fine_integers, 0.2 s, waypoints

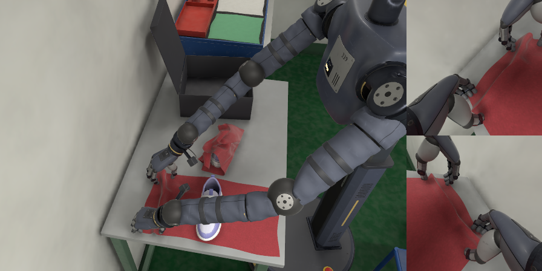R 642 21 15, 1 0 -100, 95 30 1, 45, tips 14 14 124, 21 73 125, 4 75 125, -12 74 121, -27 90 109. L 677 215 15, 1 -1 -100, -89 45 -1, 47, tips 14 -13 124, 21 -75 126, 4 -74 125, -12 -74 122, -28 -90 109. Base. Camera 534 762 1055, -4 -67 -74, -100 5 0
64182,2099,1466,18577,25254,103,4504,1440,1398,12405,2077,7323,12529,428,7482,12497,-1226,7424,12148,-2745,9042,10880,67708,21502,1493,-16434,26705,-191,4696,1413,-1291,12423,2099,-7546,12564,411,-7427,12513,-1231,-7405,12185,-2778,-9031,10887,0,0,0

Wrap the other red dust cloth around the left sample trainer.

64103,2212,1249,18601,25227,118,3648,1541,1898,12405,2077,6823,12529,428,7082,12497,-1226,6924,12148,-2737,9070,10887,67522,21516,1274,-16452,26710,-206,3752,1513,-1791,12423,2099,-6946,12564,411,-6927,12513,-1231,-6905,12185,-2770,-9058,10893,1,0,2
